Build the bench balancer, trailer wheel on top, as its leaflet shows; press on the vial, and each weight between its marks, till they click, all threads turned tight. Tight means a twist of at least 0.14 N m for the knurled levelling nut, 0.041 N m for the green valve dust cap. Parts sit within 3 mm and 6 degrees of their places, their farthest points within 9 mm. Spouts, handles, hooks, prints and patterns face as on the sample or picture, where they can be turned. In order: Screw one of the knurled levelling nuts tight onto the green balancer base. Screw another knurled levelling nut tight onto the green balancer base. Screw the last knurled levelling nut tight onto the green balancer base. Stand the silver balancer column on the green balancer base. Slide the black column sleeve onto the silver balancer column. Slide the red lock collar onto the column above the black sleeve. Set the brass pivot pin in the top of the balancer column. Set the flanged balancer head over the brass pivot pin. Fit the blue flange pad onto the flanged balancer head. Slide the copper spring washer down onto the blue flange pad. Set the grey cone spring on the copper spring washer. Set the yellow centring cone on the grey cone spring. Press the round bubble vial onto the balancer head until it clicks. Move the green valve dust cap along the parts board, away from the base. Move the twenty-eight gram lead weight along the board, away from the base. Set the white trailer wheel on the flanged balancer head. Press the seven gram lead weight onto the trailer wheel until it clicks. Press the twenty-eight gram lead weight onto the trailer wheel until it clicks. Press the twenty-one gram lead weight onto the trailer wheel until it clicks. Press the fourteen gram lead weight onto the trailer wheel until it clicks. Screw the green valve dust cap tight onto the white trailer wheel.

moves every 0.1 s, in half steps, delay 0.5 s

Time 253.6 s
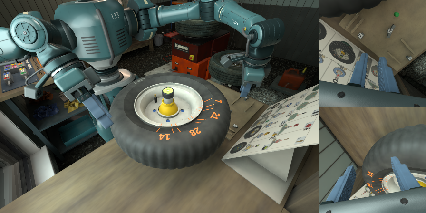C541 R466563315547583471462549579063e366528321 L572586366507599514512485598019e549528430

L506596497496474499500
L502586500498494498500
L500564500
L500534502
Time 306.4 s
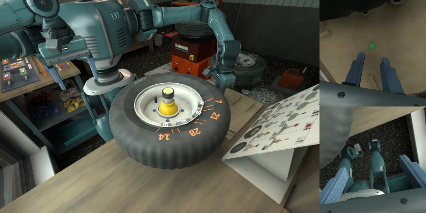C541 R431561358500600499417500444091e368522322 L561610392500600500487500599029e556536465

L500524500
L500514500
hold
hold
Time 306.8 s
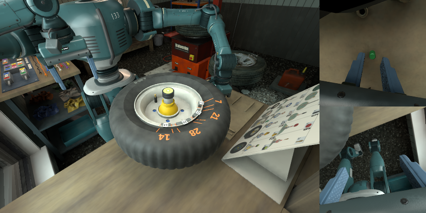C541 R431561358500600499417500444091e368522322 L561622392500600500487500599029e556540463

L500500500500502500481
hold
hold
hold
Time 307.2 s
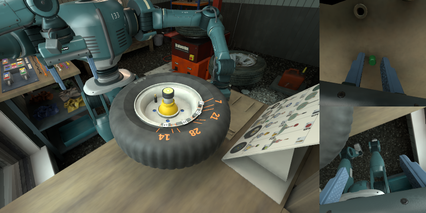C541 R431561358500600499417500444091e368522322 L561626392500600500487500599029e556542461

hold
hold
L500498500500500500497
hold
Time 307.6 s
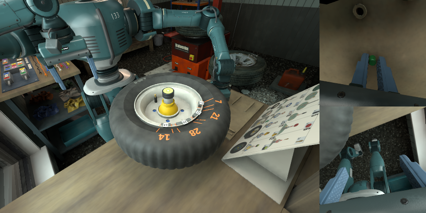C541 R431561358500600499417500444091e368522322 L561626392500600500488500599012e556542461

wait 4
L500478500e501486504
L500454500e501478508
L500430500e499474518
L500418500e499476518
L500410500e498472521
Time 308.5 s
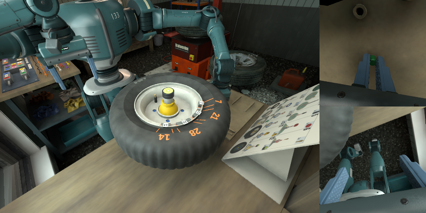C541 R431561358500600499417500444091e368522322 L561626392500600500488500599012e556542461

L500412500e498474513
L498412498500498502500e498476511
L491412495e497470507
L476410490500498500500
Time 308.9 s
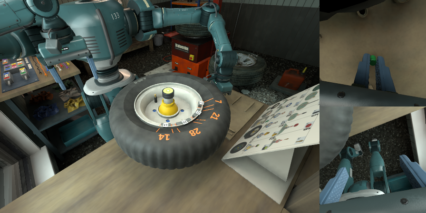C541 R431561358500600499417500444091e368522322 L561613392501600500488500599012e556537464

L461408485500496500500
L448410481500494500500
L437418477500492500500
L424438471502490500500
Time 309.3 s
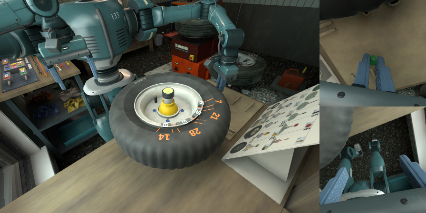C541 R431561358500600499417500444091e368522322 L560597392500600500487500599012e556533467

L411460467502488500500
L402480463500488502500e492472446
L398494463500488502500e489472439
L396500462500488500500
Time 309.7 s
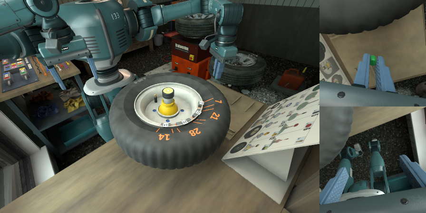C541 R431561358500600499417500444091e368522322 L550576389500600499483501599012e555525464

L396500462500488500500
L398500461498488502500
L398500463498488502500
L398502463500486500500
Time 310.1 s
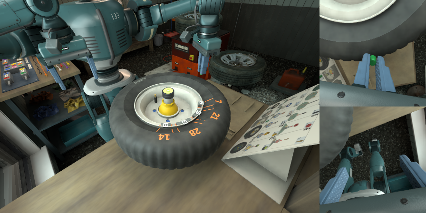C541 R431561358500600499417499444091e368522322 L530570382500600500475500597012e553519453

L402506465500488500500
L419514470500490502500
L446520481500494502500e474494456
L474516490
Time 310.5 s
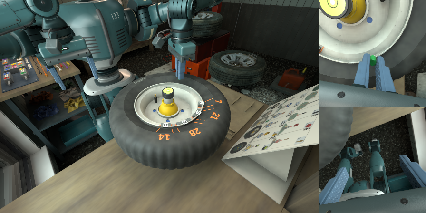C541 R431561358500600499417499444091e368522322 L508570374501600500467500594012e549515437

hold
hold
hold
hold
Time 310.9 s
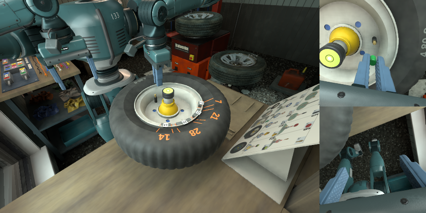C541 R431561358500600499417499444091e368522322 L492573368501600501460500592012e541513423

L500510500
L498522500
L498528500
L500524498
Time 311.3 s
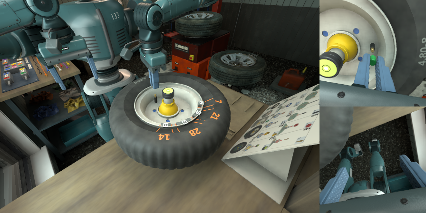C541 R431561358500600499417500444091e368522322 L491574368500600500460500592012e541513423

L500514498
hold
hold
hold
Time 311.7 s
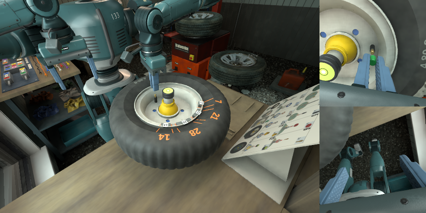C541 R431561358500600499417500444091e368522322 L491577368500600500460500592012e541514422

L500506500498502498500
L500510500498506498500
L500510502500516498500
L500508500500526500500
L500510500500522500500
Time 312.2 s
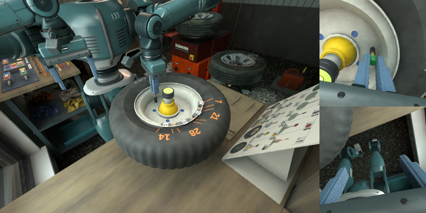C541 R431561358500600499417500444091e368522322 L491579367500600500460500592012e541515422

L502512500
L500508500
L500504500
hold
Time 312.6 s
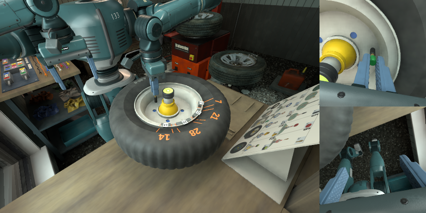C541 R431561358500600499417500444091e368522322 L490581367501600499470501595012e541516421

hold
L500500500500544500500
L500500500500588500500
L500500500500610500500
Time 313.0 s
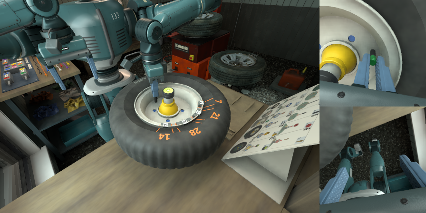C541 R431561358500600499417500444091e368522322 L490583367501600499474501597012e542517421

L500500500500612500500
L500500500500612500500
L502500500500610498500e502508500
L500502500500610498500
L500502500500610500500
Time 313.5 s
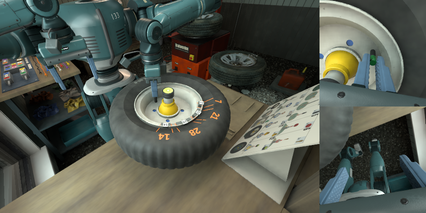C541 R431561358500600499417500444091e368522322 L491583367501600499513501599012e542520421

L500502500502612500500
L502500500500612500500
L500500500500610500500
L500502500500610500500e500506498
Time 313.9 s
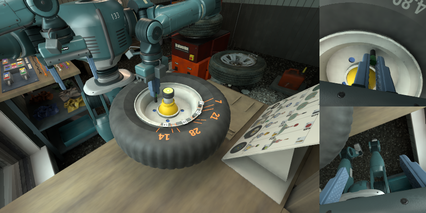C541 R431561358500600499417500444091e368522322 L491583367501600499580499560012e543522421

L500502500500612500500
L500500500500612500500
L500500500500612500500
L500500500500612500500
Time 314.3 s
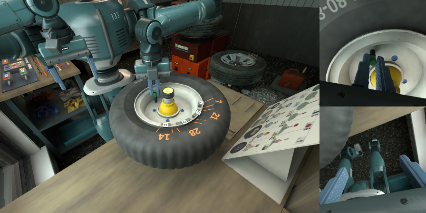C541 R431561358500600499417500444091e368522322 L491583367501600499599499485012e543525421

L500500500500610500500
L500500500500612500500e497504496
L500500500500612500500
L500500500500610498500
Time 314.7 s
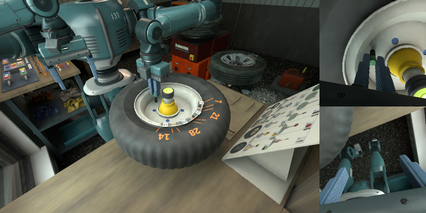C541 R431561358500600499417500444091e368522322 L491583367501600499558499419012e544527420

L500500500500610498500
L498500500500612500500
L500500500502612500500
L500500500502612500500
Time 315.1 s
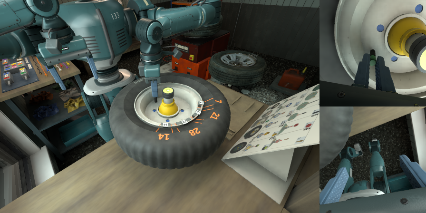C541 R431561358500600499417500444091e368522322 L491583367501600499482500402012e544529420

L500500500500612500500e500502500
L500502502500610500500
L500500502500612500500
L500500500500604500500
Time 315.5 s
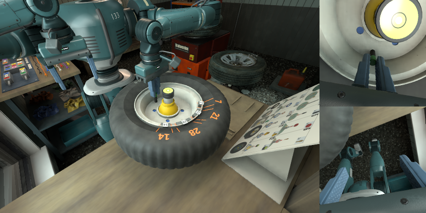C541 R431561358500600499417500444091e368522322 L491583367501600499424500435012e544531420

L500500500500568500500
hold
hold
L500500500500500500500
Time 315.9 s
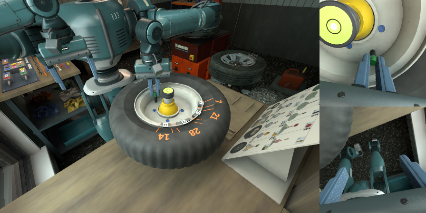C541 R431561358500600499417500444091e368522322 L491583367501600499400501509012e544532420

hold
L500500500500500500508
hold
hold
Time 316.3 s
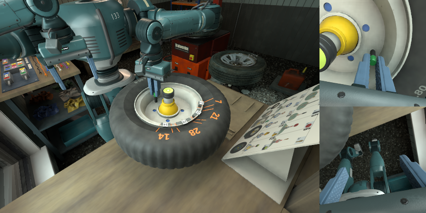C541 R431561358500600499417500444091e368522322 L491583367501600499417501556012e544533420

hold
L500500500500492500500
L500500500500454500500
L500500500500414500500
L500500500500390500500e498490498
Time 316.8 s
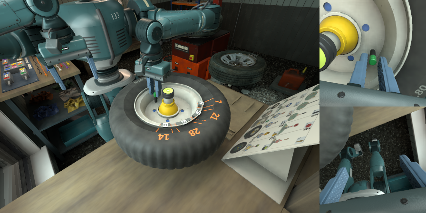C541 R431561358500600499417500444091e368522322 L491583367501600499417501556020e544533420

L500500500500386500500
L500500500500384500500
L500500500500384500500e500488502
L500500500500386500500
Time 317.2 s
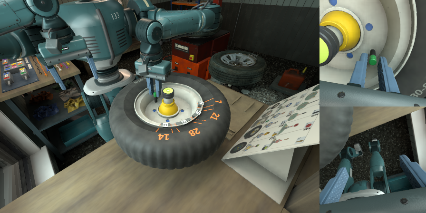C541 R431561358500600499417500444091e368522322 L491583367501600499407501537020e544533420

L500500500500386500500
L500500500498386500500
L500500500498386500500
L500500500500386500500e500490502
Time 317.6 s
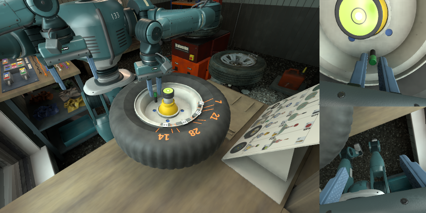C541 R431561358500600499417500444091e368522322 L491583367501600500414501449020e544531420

L500500500500384502500
L500500500500386500500
L500500500500386500500e501486504
L500500500498384500500
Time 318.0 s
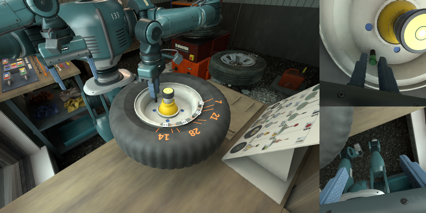C541 R431561358500600499417500444091e368522322 L491583367501600499468500405020e544529420

L500500500498386500500
L500500500500386500500
L500500500500386500500
L500500500500386500500e498484502
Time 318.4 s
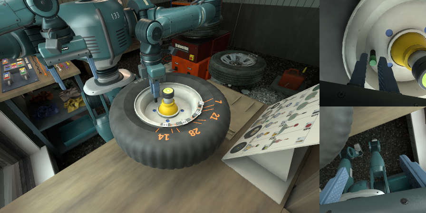C541 R431561358500600499417500444091e368522322 L491583367501600500556499417020e544527420

L500500500500386500500
L500500500500386500500
L500500500498386500500
L500500500500386500500
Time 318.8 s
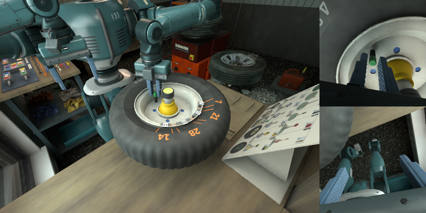C541 R431561358500600499417500444091e368522322 L491583367501600499599499485020e543525420

L500500500500392500500e496484501
L500500500500430500500
L500500500
L500500500500496500500
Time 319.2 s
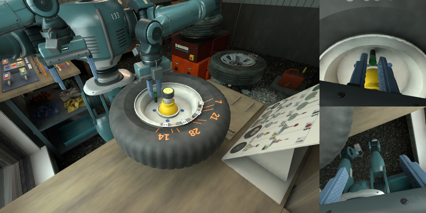C541 R431561358500600499417500444091e368522322 L491583367501600499579499562020e543522421

hold
L500500500500500500489
hold
hold
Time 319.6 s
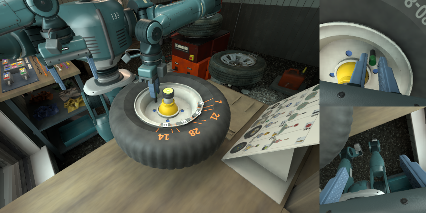C541 R431561358500600499417500444091e368522322 L491583367501600500538500593020e542520421

hold
L500500500500508500500
L500500500500546500500
L500500500500588500506
L500500500500608500500
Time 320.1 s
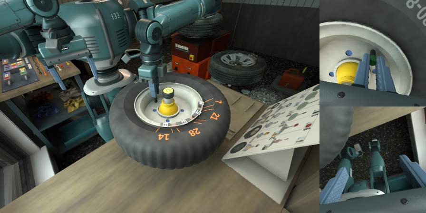C541 R431561358500600499417500444091e368522322 L491583367501600500538500593012e542520421

L500500500500614500500
L500500500500614500500
L500500500500614500500e502508500
L500500500500616500500
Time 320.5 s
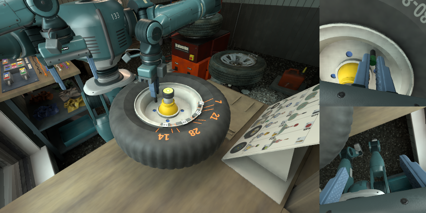C541 R431561358500600499417500444091e368522322 L491583367501600499557500582012e543522421

L500500500500616498500
L500500500500614498500
L500500500500614500500
L500500500500614500500
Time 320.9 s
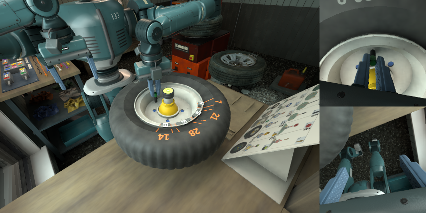C541 R431561358500600499417500444091e368522322 L491583367501600499599499516012e543525421

L500500500500616500500e500502500
L498500500502616500500
L500500500502614500500
L500500500500614500500
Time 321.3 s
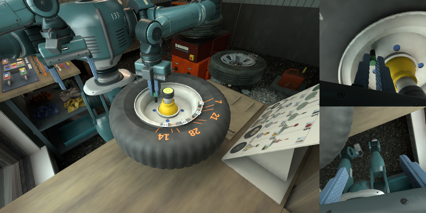C541 R431561358500600499417500444091e368522322 L491583367501600499585498447012e544526420

L500500500500614500500
L498500500500614500500
L498500500500614500500
L500500500500614500500
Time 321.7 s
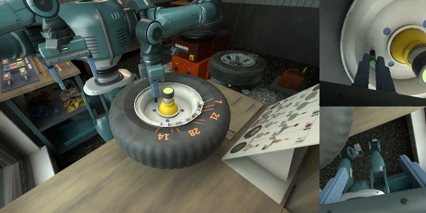C541 R431561358500600499417500444091e368522322 L491583367501600500508500400012e544528420

L500498500500616500500e500502500
L500498500500614500500
L500500500500614498500
L500500500500614498500
